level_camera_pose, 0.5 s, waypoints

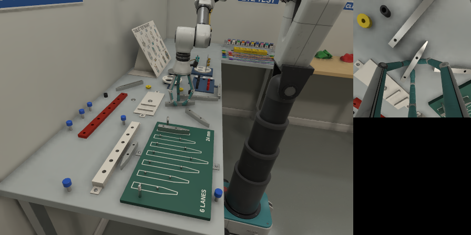R 42 455 851, 0 100 0, 19 0 -98, 23, tips 0 -11 201, 18 12 200, -18 12 200. Base. Camera 473, 4 54 84, 100 -7 0
R510614463500600500519500402023t500500500i500500500m500500500 B500500500

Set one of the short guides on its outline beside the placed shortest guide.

R510599455500600501515501401009t500519492i498492498m501491498
